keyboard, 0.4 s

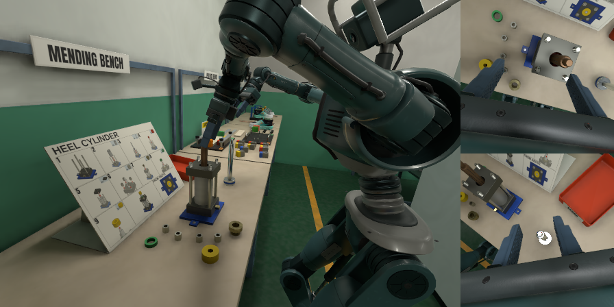R 21 114 929, -55 77 -33, -52 0 86, 46. L -54 156 633, -32 95 4, 15 1 99, 91. Base. Camera 430, 2 30 95, 100 -5 0

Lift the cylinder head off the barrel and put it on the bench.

L> a15 f43 w39 i2 e4 j8 z18
